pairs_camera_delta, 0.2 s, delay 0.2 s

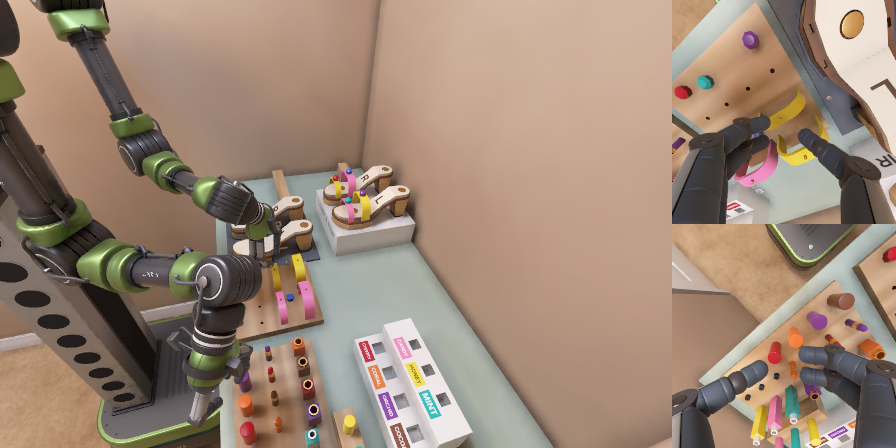R -193 294 555, -6 76 65, 32 -60 73, 28, tips 0 -24 129, 12 22 130, -12 22 131. L -174 85 850, 11 78 62, 38 -61 69, 29, tips 0 24 146, 12 -23 146, -12 -22 147. Base. Camera 1539, 5 -76 -64

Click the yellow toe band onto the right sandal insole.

R: position x=+0 y=+0 z=+0 thumb thumb_x=+0 thumb_y=+0 thumb_z=+0 index index_x=+0 index_y=+0 index_z=+0 middle middle_x=+0 middle_y=+0 middle_z=+0 | L: position x=+3 y=+5 z=+1 rotation rx=+3.5 ry=+26.0 rz=+32.0 grip=+1 thumb thumb_x=+0 thumb_y=+0 thumb_z=+0 index index_x=+0 index_y=+0 index_z=+0 middle middle_x=+0 middle_y=+0 middle_z=+0 | base forward=+0 left=+0 turn_left=+0.0
